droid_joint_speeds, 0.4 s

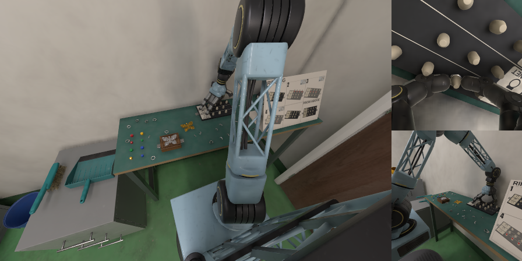R joints 20 26 -3 103 10 51 -144, 672 -215 17, 6 10 -99, -42 91 7, 15, tips 0 -22 158, 30 118 162, 0 16 161, -30 120 161. Torso joints 257. Camera 12 176 624, 60 -22 -77, -35 -94 0

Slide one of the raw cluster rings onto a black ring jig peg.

[0.00, 0.00, 0.00, 0.00, 0.00, 0.00, 0.00, 0.84, 0.000, -0.010, 0.000, 0.000, 0.000, 0.000, 0.000, 0.010, 0.000, 0.000, 0.000, 0.000, 0.000]
